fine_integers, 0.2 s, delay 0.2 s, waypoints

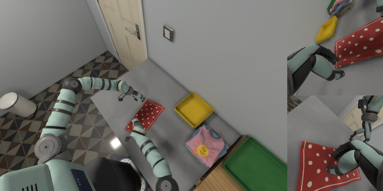R 440 169 66, 1 3 -100, 41 91 3, 29, tips 12 19 104, 18 60 106, 4 60 105. L 571 311 68, 3 -4 -100, -69 72 -5, 29, tips 12 -19 104, 18 -60 105, 3 -60 105. Base. Camera 394 -127 983, 22 43 -88, 78 -61 -11
44048,16869,6585,6586,30686,480,2862,1231,1889,10438,1760,5984,10553,350,6036,10517,57110,31072,6802,-11654,28967,-726,2859,1208,-1870,10424,1772,-5994,10524,329,-5983,10510,0,0,0

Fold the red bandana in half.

49370,14853,6436,9800,29770,337,3005,1241,1862,10441,1760,6085,10553,356,5952,10510,54506,29474,6668,-15562,27014,-584,2886,1234,-1922,10429,1766,-5909,10520,335,-5898,10503,1,4,1
